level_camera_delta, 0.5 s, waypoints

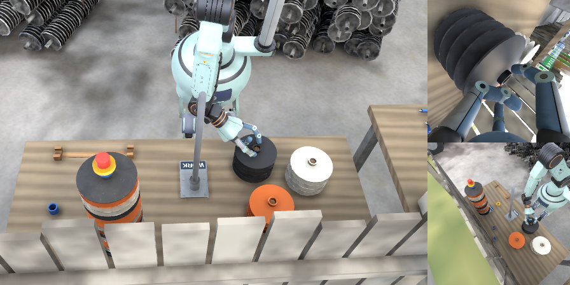R 219 1221 885, 75 60 -27, 57 -80 -21, 47, tips 0 28 100, 29 17 147, -29 17 147. Base. Camera 1335, 6 80 59, 100 -7 0

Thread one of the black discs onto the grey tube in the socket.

R500500500500500500474t500501501i486491500m515491500
